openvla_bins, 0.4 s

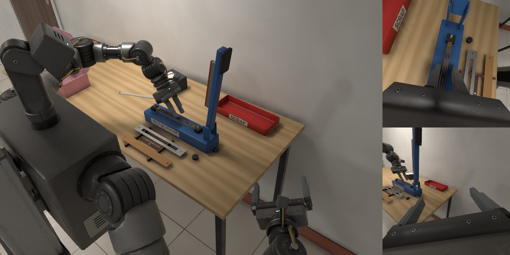R 230 149 824, 18 -58 79, 91 -20 -36, 110. L -54 -62 1330, 48 85 22, -66 51 -55, 28. Base. Camera 1683, -6 -77 -64

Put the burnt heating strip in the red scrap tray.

128 128 128 128 128 128 255 129 137 136 128 128 128 64 128 128 128
